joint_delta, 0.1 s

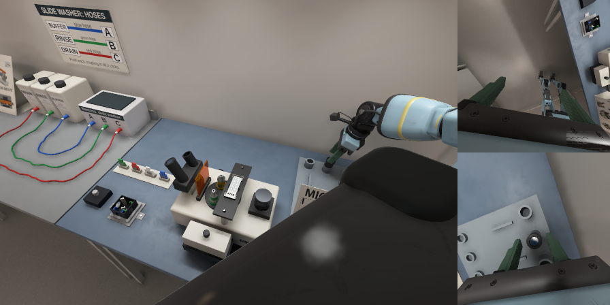R joints 69 82 -87 63 -66 54 -60, 374 -678 90, 22 13 -97, 51 -86 0, 49. L joints 113 68 -76 121 108 -109 56, 348 326 406, 0 -1 -100, 0 -100 1, 110. Torso joints 503. Base. Head -32 44. Camera 102 -43 652, 61 -38 -69, -53 -85 0

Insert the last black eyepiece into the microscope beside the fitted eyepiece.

R530481423480539467478500 L497500498499498502499500 T501 B500500500 E499500
